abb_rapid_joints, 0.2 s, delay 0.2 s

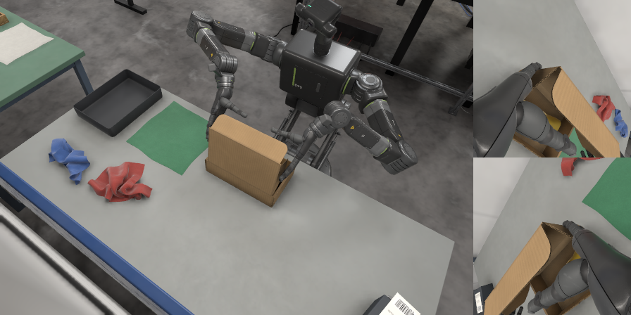R joints -47 129 76 112 89 -48 148, 560 -88 1068, 32 90 -30, 61 -44 -66, 96, tips 20 -13 123, 26 144 97, 5 154 101, -22 152 88, -38 124 85. L joints 92 44 -52 113 70 -79 147, 559 84 1067, 35 -89 -30, -60 -46 66, 96, tips 20 13 123, 27 -143 96, 5 -153 103, -16 -143 100, -38 -123 85. Torso joints 173. Base. Camera 1175 321 1883, -50 -31 -80, -56 83 3
T_ROB_R: MoveAbsJ [-47.3,128.9,76.3,111.8,88.9,-48.1,148.3], vmax, fine, tool0;
T_ROB_R: g_MoveTo 96.0;
T_ROB_R: Set_thumb [20.1,-12.7,123.0];
T_ROB_R: Set_index [26.4,143.6,96.6];
T_ROB_R: Set_middle [4.9,154.2,100.8];
T_ROB_R: Set_ring [-21.8,151.8,87.8];
T_ROB_R: Set_little [-38.1,123.7,84.6];
T_ROB_L: MoveAbsJ [92.1,43.9,-51.7,113.1,70.5,-78.7,146.7], vmax, fine, tool0;
T_ROB_L: g_MoveTo 96.0;
T_ROB_L: Set_thumb [20.0,12.9,122.9];
T_ROB_L: Set_index [26.7,-143.3,96.5];
T_ROB_L: Set_middle [4.7,-152.7,102.5];
T_ROB_L: Set_ring [-16.1,-143.0,100.3];
T_ROB_L: Set_little [-38.2,-123.1,84.9];
Set_torso [173.4];
Set_base [0.0,0.0,0.0];

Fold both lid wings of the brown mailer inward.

T_ROB_R: MoveAbsJ [-47.4,128.9,76.3,111.9,89.1,-48.0,148.4], vmax, fine, tool0;
T_ROB_R: Set_thumb [19.9,-12.3,123.4];
T_ROB_R: Set_index [27.2,143.9,96.7];
T_ROB_R: Set_middle [1.7,149.6,106.2];
T_ROB_R: Set_ring [-13.8,147.4,94.9];
T_ROB_R: Set_little [-38.6,124.3,84.1];
T_ROB_L: MoveAbsJ [92.0,43.9,-51.7,113.1,70.5,-78.3,146.7], vmax, fine, tool0;
T_ROB_L: Set_thumb [19.9,12.6,122.9];
T_ROB_L: Set_index [26.7,-143.3,96.4];
T_ROB_L: Set_middle [4.7,-153.4,102.0];
T_ROB_L: Set_ring [-21.3,-148.6,92.7];
T_ROB_L: Set_little [-38.1,-123.1,84.9];
Set_base [0.1,0.1,0.0];
